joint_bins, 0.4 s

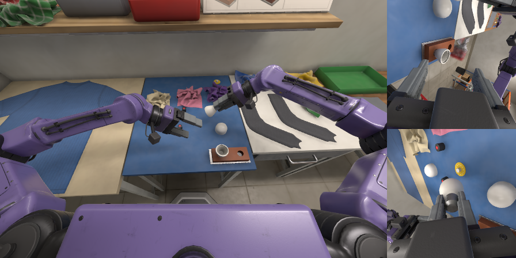R joints 98 57 80 101 -29 -66 48, 516 -110 136, 1 74 -68, 0 -68 -74, 24. L joints 84 61 96 132 -53 -46 70, 375 7 166, 0 -84 -54, 0 -54 84, 80. Torso joints 623. Base. Head 0 57. Camera 120 0 566, 54 0 -84, 0 -100 0

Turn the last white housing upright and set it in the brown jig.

107 145 141 156 150 163 93 53 81 151 155 121 201 143 29 218 128 128 128 128 128 128
